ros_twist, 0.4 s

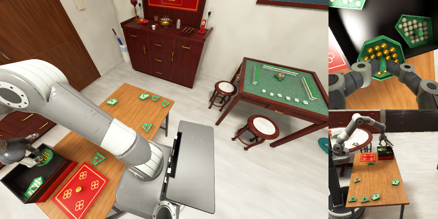R 648 105 195, 7 -5 -100, 85 -52 9, 7, tips 0 -17 175, 30 126 156, 0 13 178, -30 123 158. Base. Head -76 53. Camera -42 85 812, 15 -58 -80, -97 -25 0

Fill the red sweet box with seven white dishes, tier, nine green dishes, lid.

twist: {linear: {x: 0.090, y: 0.131, z: -0.046}, angular: {x: 0.00, y: 0.00, z: -0.02}}
gripper: {position: 0.000}
thumb: {thumb_x: 0.000, thumb_y: 0.000, thumb_z: 0.000}
index: {index_x: 0.000, index_y: 0.000, index_z: 0.000}
middle: {middle_x: 0.000, middle_y: 0.000, middle_z: 0.000}
ring: {ring_x: 0.000, ring_y: 0.000, ring_z: 0.000}
cmd_vel: {linear: {x: 0.000, y: 0.000}, angular: {z: 0.000}}
head: {pan: 0.00, tilt: 0.00}
